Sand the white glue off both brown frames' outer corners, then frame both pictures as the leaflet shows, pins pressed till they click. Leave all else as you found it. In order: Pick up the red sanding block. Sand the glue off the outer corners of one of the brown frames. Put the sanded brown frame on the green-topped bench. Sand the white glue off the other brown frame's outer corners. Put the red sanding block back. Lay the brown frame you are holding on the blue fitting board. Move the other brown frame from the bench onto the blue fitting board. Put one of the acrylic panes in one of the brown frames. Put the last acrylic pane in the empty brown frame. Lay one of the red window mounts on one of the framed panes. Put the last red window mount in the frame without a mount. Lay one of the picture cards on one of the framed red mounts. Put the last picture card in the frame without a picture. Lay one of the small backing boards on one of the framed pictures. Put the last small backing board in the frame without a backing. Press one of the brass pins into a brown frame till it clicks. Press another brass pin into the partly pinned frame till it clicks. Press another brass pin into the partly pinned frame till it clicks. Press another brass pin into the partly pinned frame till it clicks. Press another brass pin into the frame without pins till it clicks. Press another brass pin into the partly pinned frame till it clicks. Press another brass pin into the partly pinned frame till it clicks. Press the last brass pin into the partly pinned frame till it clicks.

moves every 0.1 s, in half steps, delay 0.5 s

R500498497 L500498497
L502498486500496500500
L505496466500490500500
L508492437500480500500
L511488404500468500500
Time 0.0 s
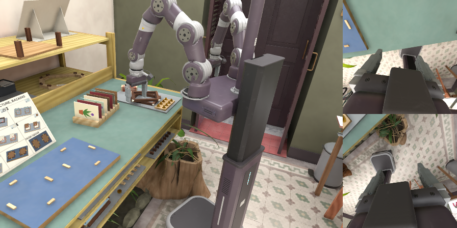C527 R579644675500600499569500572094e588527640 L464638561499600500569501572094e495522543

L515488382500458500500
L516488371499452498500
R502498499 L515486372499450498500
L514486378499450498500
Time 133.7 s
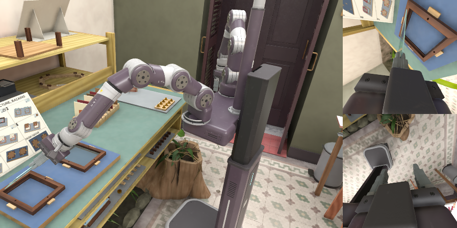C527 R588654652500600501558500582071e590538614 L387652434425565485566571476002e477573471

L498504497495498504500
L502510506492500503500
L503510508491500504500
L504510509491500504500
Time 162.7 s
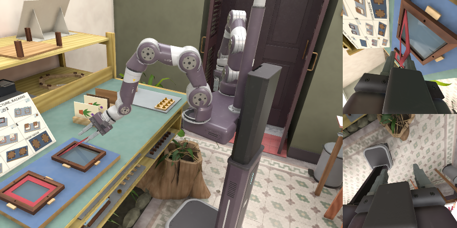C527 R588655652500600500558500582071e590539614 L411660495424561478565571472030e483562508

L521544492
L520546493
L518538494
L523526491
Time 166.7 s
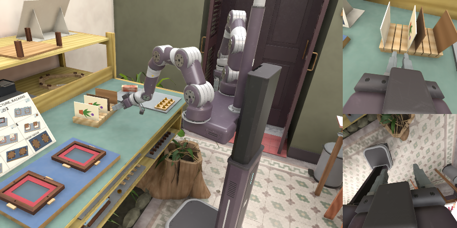C527 R588655652500600500557500582071e590539614 L427668594417551521527504596019e497578555

hold
L487502502
L472506506502502499500
L460510510
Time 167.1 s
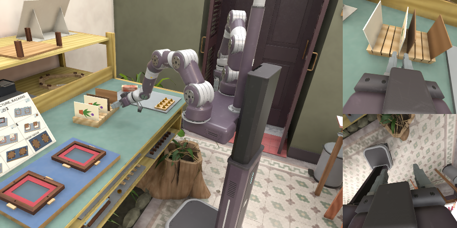C527 R588655652500600500558500582071e590539614 L423669602416550522526501597019e496583559

L453512510
L459510508
L474506505
L488500501
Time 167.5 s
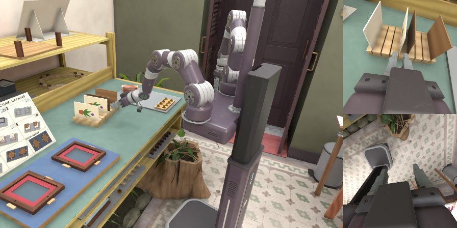C527 R588655652500600500558500582071e590539614 L422669602416550522526501597019e495584559

L497498500
hold
L502498499500500500481
hold
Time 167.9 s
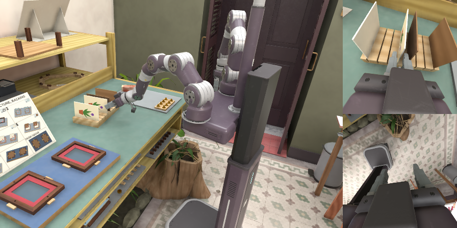C527 R588655652500600500558500582071e590539614 L413672604417550523526500596019e490589559

hold
hold
L500498497
hold
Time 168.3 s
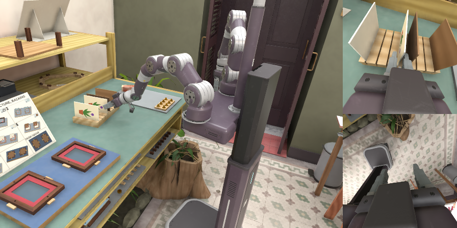C527 R588655652500600500558500582071e590539614 L411672605417550523527500596019e490591559

hold
L500494497
L500488497
L502478499
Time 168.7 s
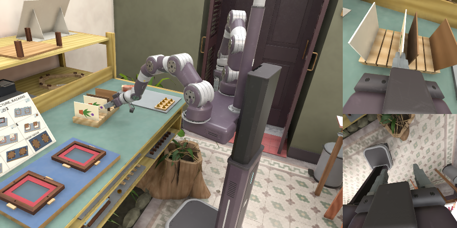C527 R588655652500600500558500582071e590539614 L411672605417550523527500596003e490591559

L505472496
L521466492
L539464486
L566466478
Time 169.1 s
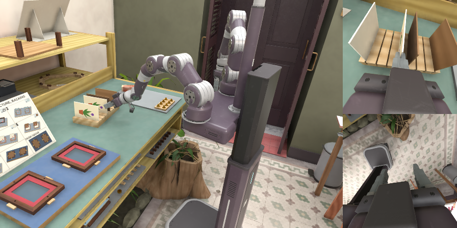C527 R588655652500600500558500582071e590539614 L411672605417550523527500596003e490590559

L591468472
L608468467
L612470467
L609474466
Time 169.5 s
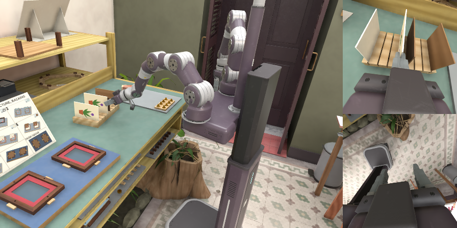C527 R588655652500600500558500582071e590539614 L413667604417550523527500596003e491585558

L601476468
L575482474
L550486480
L524478492
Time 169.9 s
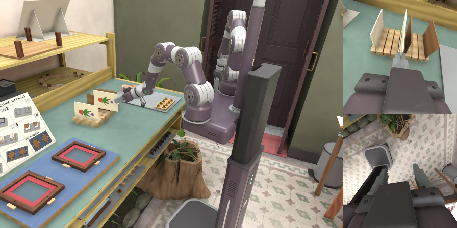C527 R588655652500600500558500582071e590539614 L431660599417550524527500596003e502573556

L508464497
L500444497
L499428498
L499436498
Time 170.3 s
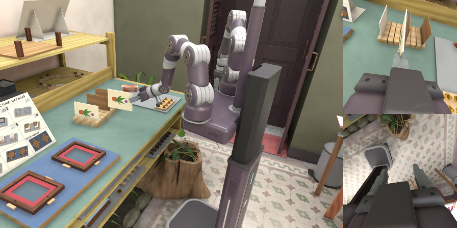C527 R588655652500600500558500582071e590539614 L453655593417550524527500596003e514564554

L500456497
L499476498
hold
hold
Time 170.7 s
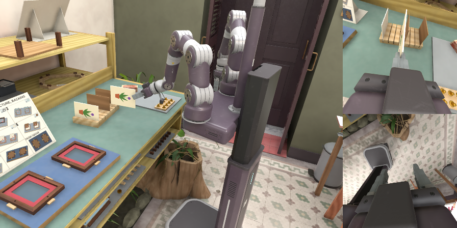C527 R588655652500600500558500582071e590539614 L456647592417551523527500596003e518557551

hold
hold
hold
L502498496
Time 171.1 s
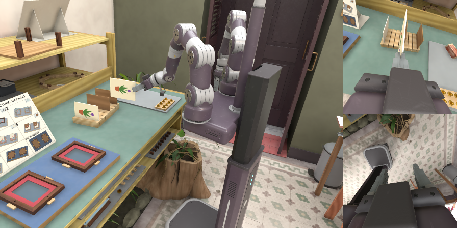C527 R588655652500600500558500582071e590539614 L456637592417551523527500596003e520550546

L502500496
hold
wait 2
B500503500
B499513500
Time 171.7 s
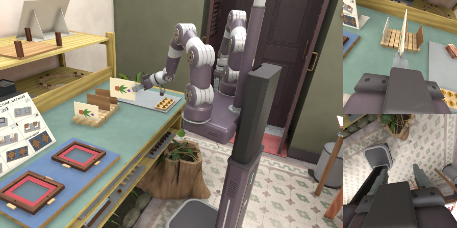C527 R588655652500600500558500582071e590539614 L456637592417550523527500596003e520550546

L499498496501500502500 B497527500
B496541500
B496551500
B495558500
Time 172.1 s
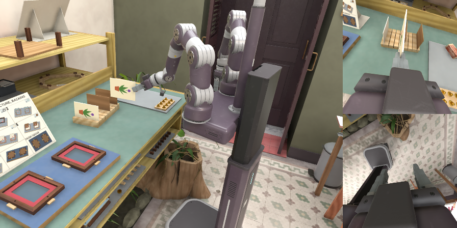C527 R588655652500600500558500582071e590539614 L456637592417550523527500596003e520550546

B494560500
B495558500
B496552500
B496543500
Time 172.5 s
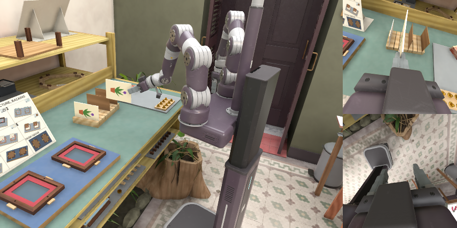C527 R582655641500600500557500582071e585538604 L450637581416550523527500596003e515550537

B497531500
B498518500
hold
hold
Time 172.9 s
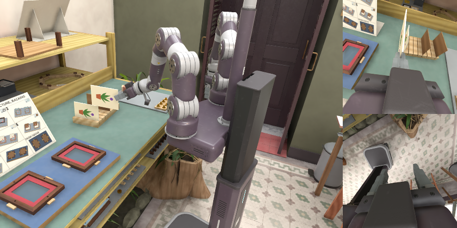C527 R569654618500600501558500582071e572539582 L436637558416550523527499596003e502550515

hold
hold
hold
hold
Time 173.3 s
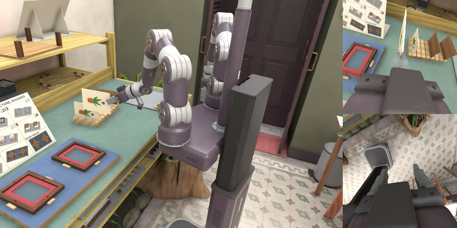C527 R563654607500600501557499582071e565539570 L430637547417550524527499596003e495550502

hold
hold
L498504487510500500500
L494510472524502499500
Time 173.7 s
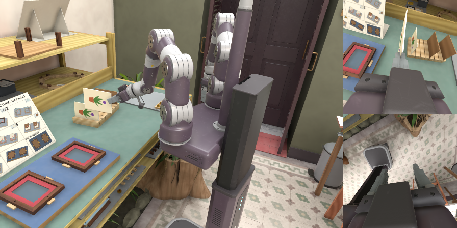C527 R564655608500600500558500582071e565539570 L431637549416550523527500596003e495550502

L487516452542502499500
L483522433555502494500
L481524424562500484500e465524449
L483522423565498477500e451518454
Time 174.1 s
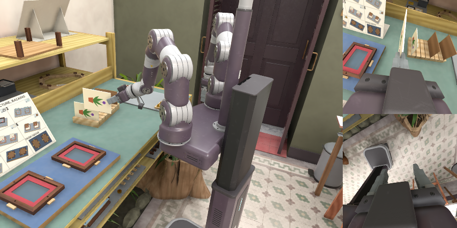C527 R564655608500600500558500582071e565539570 L431637548416549524527499596003e495550502

Re500502500 L482518426562494466500e444508452
L481514427558492457500e450502440
Re500502500 L479508428551490452500e458490434
L478502429545490447500
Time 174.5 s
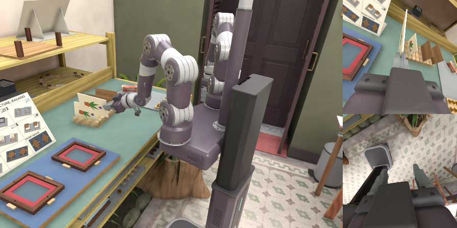C527 R563655608500600500557500582071e565539570 L428641537418542540527467590003e492554494

L474498432539490441500
L472496431532490439500
L467496432526490438500
L467500435519490438500
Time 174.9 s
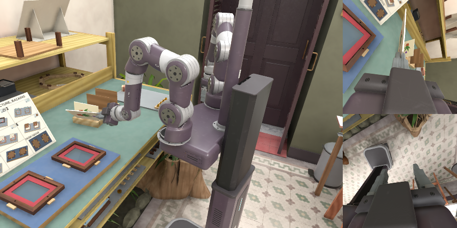C527 R563655608500600500558500582071e565539570 L423645520428541555508426566003e482555482

L470510443512492449500
L477520455508494464500
L488524474503496480500
L497520490500498493500
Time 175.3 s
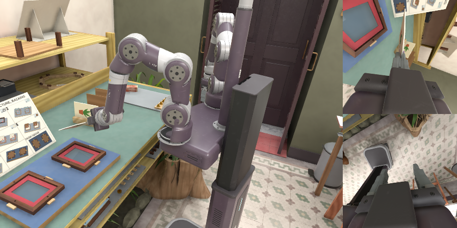C527 R564655608500600500558500582071e565539570 L418645505444554563468416544003e474551468

hold
L503500500
hold
hold
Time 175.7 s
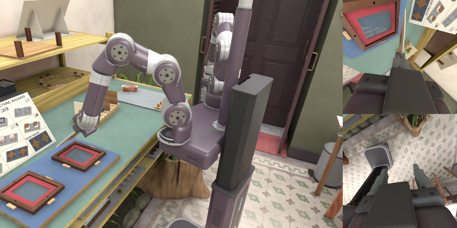C527 R563654608500600500558500582071e565539570 L412648494461564566439428534003e465549459

L502500499
hold
Re500508487 L500510497502498499500e503512498
L502528493
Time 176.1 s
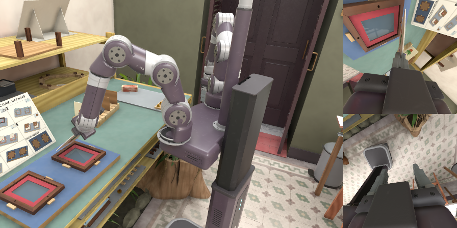C527 R563655608500600500558500582071e565539570 L412650493461565565438429534003e463551458

L502534493
L502522496
L501512502
L506504508
L505500506502500499500
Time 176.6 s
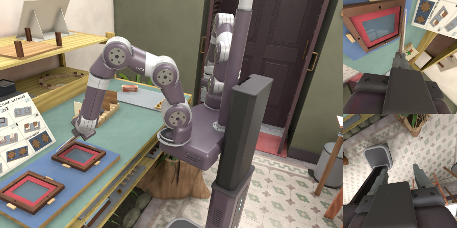C527 R563655608500600500558500582071e565539569 L412653493461565565437429533003e463552458

L502500499506500498500
L497504492509500496500
L496504491509500496500
L497502492508498497500
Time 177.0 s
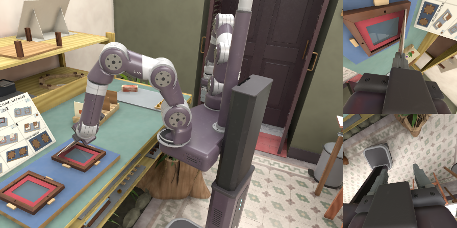C527 R563654608500600500558500582071e565540568 L412657493461565565437429533003e460556457

L496496495
hold
L497496500
L496496501
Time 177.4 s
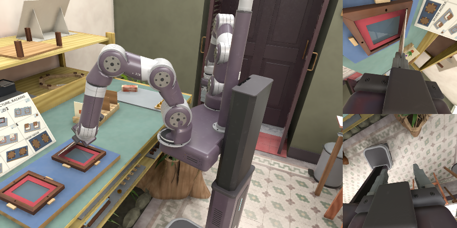C527 R563655608500600500558500582071e565540568 L412658492463563568436430530003e459558456

hold
hold
hold
hold
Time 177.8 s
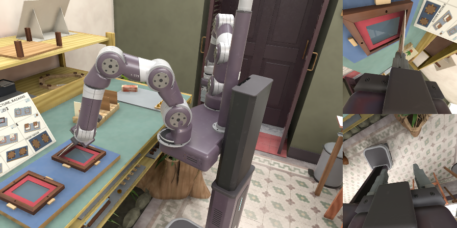C527 R563655608500600500558500582071e565540568 L411658492463561570435429528003e458559454

hold
L503498500
hold
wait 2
L502498499500500500528
